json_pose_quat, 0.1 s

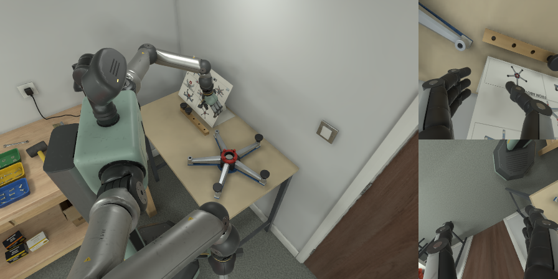R 307 -411 327, 0 0 -100, 10 100 0, 126, tips 0 -75 145, 23 74 147, 0 74 147, -23 74 147. L 501 495 142, 16 7 -98, -58 82 -3, 64, tips 0 42 145, 23 -39 146, 0 -40 147, -23 -40 147. Base. Camera 226 -628 1165, 15 65 -74, 97 -23 -1
{"right": {"position": [0.307, -0.411, 0.327], "rotation": [0.001, -0.049, -0.999, -0.001], "gripper": 0.126, "thumb": [0.000, -0.075, 0.145], "index": [0.023, 0.074, 0.147], "middle": [0.000, 0.074, 0.147], "ring": [-0.023, 0.074, 0.147]}, "left": {"position": [0.501, 0.495, 0.142], "rotation": [0.087, -0.304, 0.949, 0.010], "gripper": 0.064, "thumb": [0.000, 0.042, 0.145], "index": [0.023, -0.039, 0.146], "middle": [0.000, -0.040, 0.147], "ring": [-0.023, -0.040, 0.147]}, "base": [0.000, 0.000, 0.000]}

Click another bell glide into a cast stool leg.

{"left": {"position": [0.465, 0.532, 0.139], "rotation": [0.074, -0.374, 0.924, 0.011], "index": [0.023, -0.040, 0.146], "middle": [0.000, -0.041, 0.146]}}
